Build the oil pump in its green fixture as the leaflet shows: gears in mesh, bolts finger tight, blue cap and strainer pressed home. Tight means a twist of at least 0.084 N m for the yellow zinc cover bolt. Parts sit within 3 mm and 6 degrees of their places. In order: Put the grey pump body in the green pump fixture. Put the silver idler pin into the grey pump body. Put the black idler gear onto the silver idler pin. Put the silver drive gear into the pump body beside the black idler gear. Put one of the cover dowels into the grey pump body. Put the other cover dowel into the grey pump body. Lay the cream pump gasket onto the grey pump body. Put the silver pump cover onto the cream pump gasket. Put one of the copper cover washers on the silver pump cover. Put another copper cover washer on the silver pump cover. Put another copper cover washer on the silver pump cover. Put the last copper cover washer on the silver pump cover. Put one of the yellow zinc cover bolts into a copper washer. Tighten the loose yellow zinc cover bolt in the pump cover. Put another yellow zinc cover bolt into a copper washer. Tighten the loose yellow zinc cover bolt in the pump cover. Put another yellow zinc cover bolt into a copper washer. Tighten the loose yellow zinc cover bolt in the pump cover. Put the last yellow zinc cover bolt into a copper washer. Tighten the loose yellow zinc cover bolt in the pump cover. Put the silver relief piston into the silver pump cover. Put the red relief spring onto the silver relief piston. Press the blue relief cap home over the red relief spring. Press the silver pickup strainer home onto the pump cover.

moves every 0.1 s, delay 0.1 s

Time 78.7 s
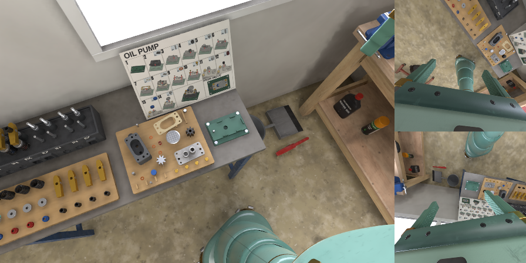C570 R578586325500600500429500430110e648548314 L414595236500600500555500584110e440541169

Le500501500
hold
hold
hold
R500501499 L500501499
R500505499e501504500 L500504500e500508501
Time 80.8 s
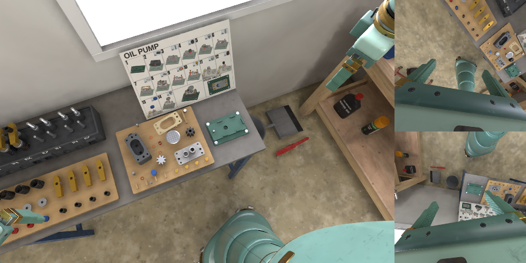C570 R578615325500600500429500430110e648575314 L414624236500600500554500584110e440575169

R501523500e500522500 L501523500e499524500
R500520499e500522500 L501521499e499523500
R500518499e500520500 L500519499e499521500
R500517500e500518500 L500517500e499519501
R500518500e500517500 L500518500e499519501
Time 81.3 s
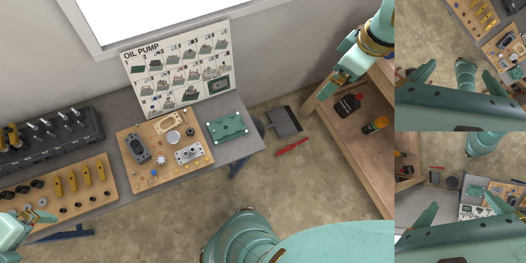C570 R578627325500600500429500430110e648586314 L414636236500600500554500584110e439587169

R500518500e500516500 L500517500e499518500
R501517500e500516500 L500516499e499517500
R500515500e500515500 L500516499e498516500
R500517499e500517501 L501518499e499519501
R500515499e500516501 L501515500e499518501
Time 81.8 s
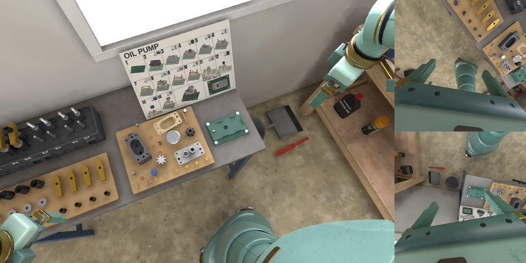C570 R578636325500600500429500430110e648595314 L414645236500600500554500584110e439597169

R500515500e500514500 L500514500e498517501
R500517500e500516501 L500517500e498518501
R500520500e500520500 L500521500e498521500
R501520500e500520500 L500520500500500499500e498522500
R501521500e500520500 L500521500e498523500
